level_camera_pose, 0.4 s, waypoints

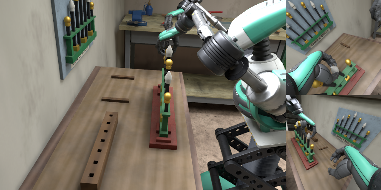R 174 336 1320, -5 91 -42, -87 -24 -42, 24, tips 15 27 124, 24 66 125, 6 66 125, -10 40 66, -21 39 60. L 126 363 1056, 5 99 12, 91 0 -41, 19, tips 15 -29 124, 24 -62 126, 6 -64 125, -10 -42 56, -22 -41 51. Base. Camera 615, 2 48 88, 100 -5 0
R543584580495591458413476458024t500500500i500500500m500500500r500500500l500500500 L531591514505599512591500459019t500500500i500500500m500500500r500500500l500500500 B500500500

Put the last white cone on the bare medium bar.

Rt500501499i500499500m500501501l500500499 L532591514505599512591500459024t500503500i500497500m500497500r500501500l500500501
